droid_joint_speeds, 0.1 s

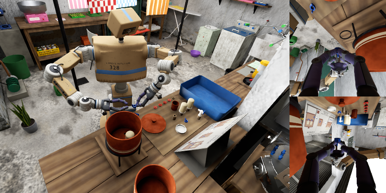R joints 95 37 -124 88 26 33 0, 474 -37 231, 8 99 -12, -100 8 0, 16, tips 0 -17 146, 0 16 146. L joints 109 13 -95 61 -68 40 -35, 482 38 234, -6 -58 -81, 100 -9 -1, 0, tips 0 6 145, 0 -8 146. Torso joints 459. Base. Camera 1159 -152 907, -72 24 -65, 25 96 9

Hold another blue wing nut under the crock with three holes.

[0.00, 0.00, 0.00, 0.00, 0.00, 0.00, 0.00, 0.87, 0.000, 0.000, 0.000, 0.000, 0.000, 0.000, 0.00, 0.00, 0.00, 0.00, 0.00, 0.00, 0.00, 1.00, 0.000, 0.000, 0.000, 0.000, 0.000, 0.000, 0.000, 0.000, 0.000, 0.00]
